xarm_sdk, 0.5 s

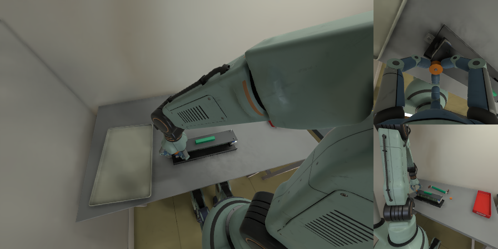R 258 187 82, 0 0 -100, 10 -100 0, 23, tips 0 -20 133, 17 10 133, -17 9 133. Base. Head -14 56. Camera 51 193 591, 54 -14 -83, -24 -97 0
arm.set_servo_cartesian([258.4, 187.3, 81.5, -179.8, -0.1, 5.5])
arm.set_gripper_position(140)
arm.move_thumb(0.0, -19.9, 133.0)
arm.move_index(17.1, 10.0, 132.7)
arm.move_middle(-17.0, 9.3, 133.2)
base.move(0.0, 0.0, 0.0)
head.move(-14.1, 56.0)

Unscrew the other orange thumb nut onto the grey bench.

arm.set_servo_cartesian([259.3, 186.9, 81.4, -179.9, -0.1, 31.8])
arm.set_gripper_position(24)
arm.move_thumb(0.0, -3.8, 121.8)
arm.move_index(-3.2, -2.0, 115.7)
arm.move_middle(4.1, -1.9, 115.2)
base.move(-0.2, 0.0, 0.0)
